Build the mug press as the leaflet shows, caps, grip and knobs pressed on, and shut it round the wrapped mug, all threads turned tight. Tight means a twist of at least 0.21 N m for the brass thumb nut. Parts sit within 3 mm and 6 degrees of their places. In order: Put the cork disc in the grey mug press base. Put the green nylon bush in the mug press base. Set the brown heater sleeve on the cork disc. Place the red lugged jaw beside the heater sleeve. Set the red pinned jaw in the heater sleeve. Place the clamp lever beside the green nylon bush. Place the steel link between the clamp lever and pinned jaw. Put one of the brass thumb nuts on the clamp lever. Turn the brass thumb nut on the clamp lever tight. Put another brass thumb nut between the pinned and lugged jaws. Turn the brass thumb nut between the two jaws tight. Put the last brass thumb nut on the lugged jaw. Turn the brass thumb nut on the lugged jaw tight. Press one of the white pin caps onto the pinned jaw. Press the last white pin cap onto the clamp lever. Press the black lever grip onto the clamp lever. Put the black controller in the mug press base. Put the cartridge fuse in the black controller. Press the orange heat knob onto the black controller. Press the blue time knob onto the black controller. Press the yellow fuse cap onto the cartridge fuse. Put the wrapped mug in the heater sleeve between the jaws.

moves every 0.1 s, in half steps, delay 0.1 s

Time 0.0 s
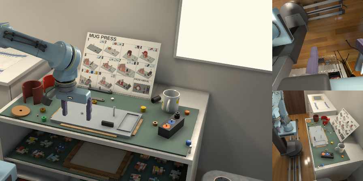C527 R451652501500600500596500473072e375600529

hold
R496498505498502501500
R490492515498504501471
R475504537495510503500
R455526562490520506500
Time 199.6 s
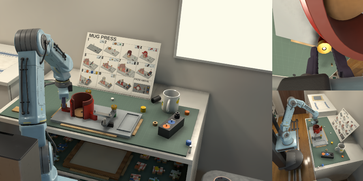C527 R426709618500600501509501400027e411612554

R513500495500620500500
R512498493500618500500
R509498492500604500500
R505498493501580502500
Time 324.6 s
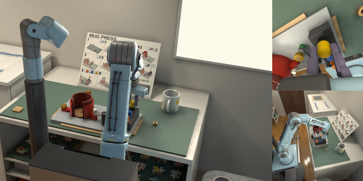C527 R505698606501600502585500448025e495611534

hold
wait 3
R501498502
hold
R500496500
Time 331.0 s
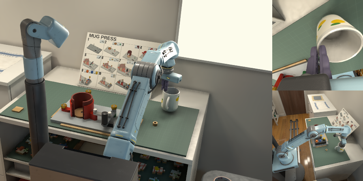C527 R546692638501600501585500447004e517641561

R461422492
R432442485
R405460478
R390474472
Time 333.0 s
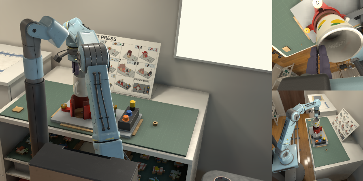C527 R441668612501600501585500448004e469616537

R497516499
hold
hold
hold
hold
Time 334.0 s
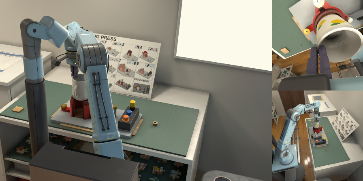C527 R441671613502600500586499449004e469617538

R502506499
R502504499
hold
hold
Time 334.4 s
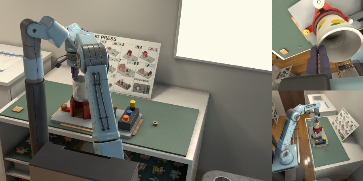C527 R441672613502600500586499450004e469617538

R500512500
R500528500
R500542500
R500544500
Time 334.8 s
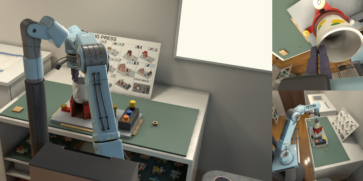C527 R441677613502600500586499449004e469617539

R500546500
R500546500
R502542499497500499500
R502532499
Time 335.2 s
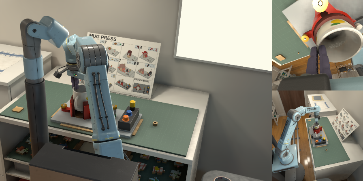C527 R441687614502600500586499450004e468619541

R501522502
R500512500
hold
hold
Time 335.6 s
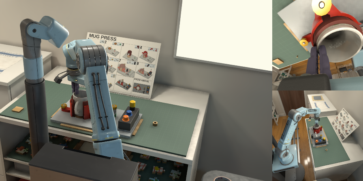C527 R441692614502600500586498450004e468620541

R500502500500500500510
R500502500500500500507
hold
hold
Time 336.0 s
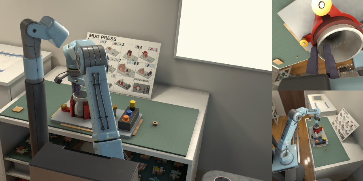C527 R441692614501600500586499450015e468620541

hold
hold
R498496501
R497482502
R498466501
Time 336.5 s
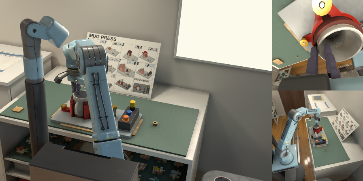C527 R441691614502600500586498450013e468620542

R500448500
R503438496500500500527
R507432480
R514434460
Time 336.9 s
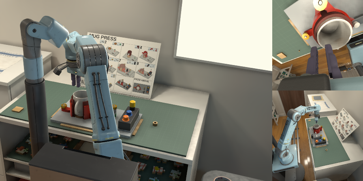C527 R441680613502600500586498450020e469618539

R521442440
R528450427
R530454423
R526456428
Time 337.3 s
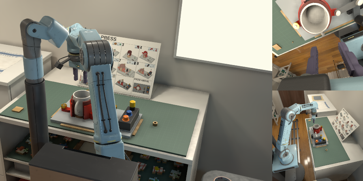C527 R446667599502600500586499449040e473609527

R520466445
R514476460
R507490480
hold
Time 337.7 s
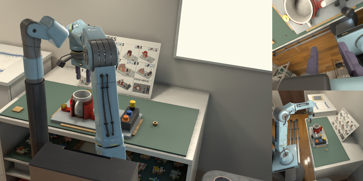C527 R451661588502600500586499449040e478603514

hold
hold
hold
hold
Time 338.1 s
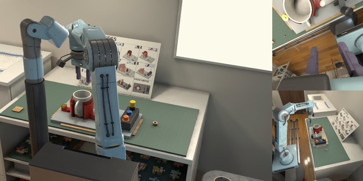C527 R450661588502600500586498450040e478603514

hold
hold
hold
hold
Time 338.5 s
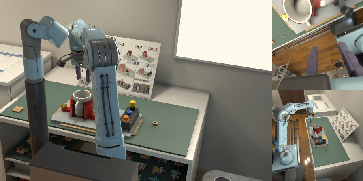C527 R450661588502600500586498450040e478603514

hold
hold
hold
hold
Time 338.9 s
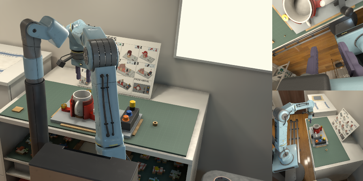C527 R450661588502600500586498450040e478603514

done
